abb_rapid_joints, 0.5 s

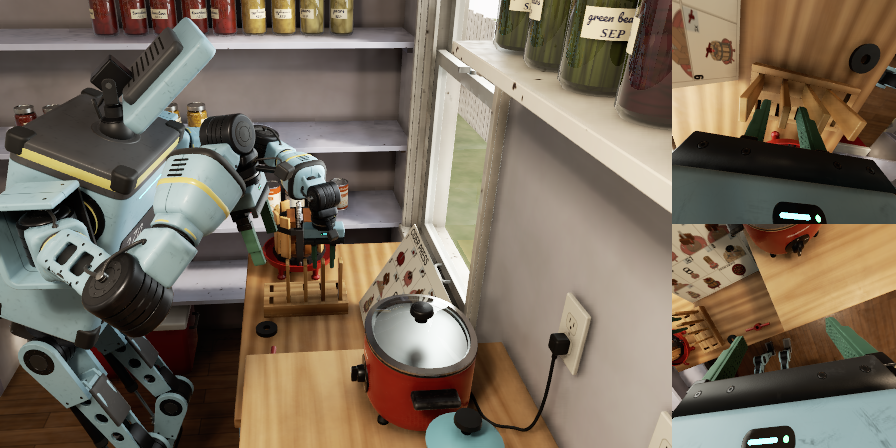R joints 116 47 -58 115 -86 115 -113, 443 -234 490, 26 0 -97, 0 -100 0, 110. L joints 96 45 -91 96 -101 80 -29, 504 245 159, 0 -1 -100, -99 -16 1, 36. Torso joints 453. Base. Camera 638 -1146 1004, -6 89 -46, 100 8 1
T_ROB_R: MoveAbsJ [116.2,46.9,-58.3,114.7,-85.7,115.0,-113.2], vmax, fine, tool0;
T_ROB_R: g_MoveTo 110.0;
T_ROB_L: MoveAbsJ [96.5,45.1,-90.9,95.9,-100.8,79.6,-28.8], vmax, fine, tool0;
T_ROB_L: g_MoveTo 36.5;
Set_torso [453.1];
Set_base [0.0,0.0,0.0];

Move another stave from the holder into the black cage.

T_ROB_L: MoveAbsJ [96.6,45.8,-90.9,96.9,-101.2,79.7,-28.0], vmax, fine, tool0;
T_ROB_L: g_MoveTo 1.6;
Set_base [0.0,0.1,0.0];
